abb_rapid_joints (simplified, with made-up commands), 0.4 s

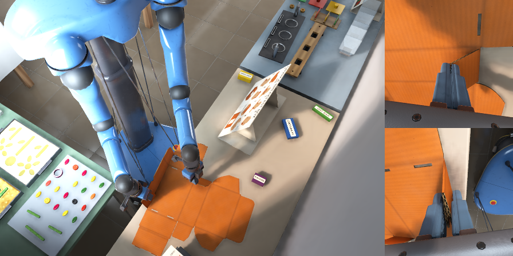R joints 19 -8 106 17 -94 -132, 402 -259 50, 15 26 -95, -89 -38 -24, 14. L joints -34 16 82 -2 -87 42, 498 -54 66, 18 -7 -98, -14 99 -10, 1. Torso joints 714. Base. Camera 897 -392 1507, -37 32 -87, 68 73 -2
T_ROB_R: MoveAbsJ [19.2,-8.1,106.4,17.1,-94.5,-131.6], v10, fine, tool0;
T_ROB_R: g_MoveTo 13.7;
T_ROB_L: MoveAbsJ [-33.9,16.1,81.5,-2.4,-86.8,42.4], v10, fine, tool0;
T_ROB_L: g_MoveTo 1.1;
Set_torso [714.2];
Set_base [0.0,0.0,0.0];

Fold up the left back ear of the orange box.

T_ROB_R: MoveAbsJ [14.3,-13.3,110.9,15.7,-90.3,-119.0], v100, fine, tool0;
T_ROB_R: g_MoveTo 0.0;
T_ROB_L: MoveAbsJ [-37.5,2.4,106.2,-3.8,-94.4,2.3], v300, fine, tool0;
T_ROB_L: g_MoveTo 62.9;
Set_base [-0.1,0.1,0.0];
